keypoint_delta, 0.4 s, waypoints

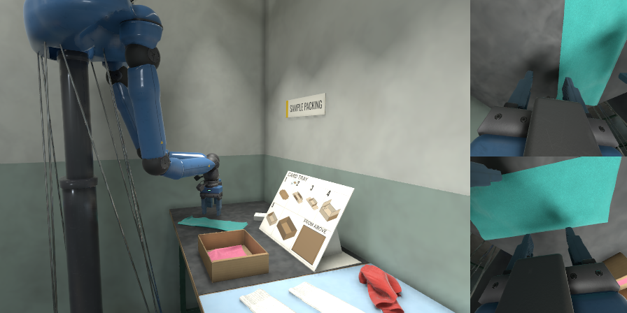R -111 383 1275, 0 100 0, 95 0 -31, 61. L -115 382 1420, 2 100 0, -47 0 -88, 56. Base. Camera 462, 0 10 100, 100 1 0

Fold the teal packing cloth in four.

R493503502 L512510476460500532533501467 B500500500
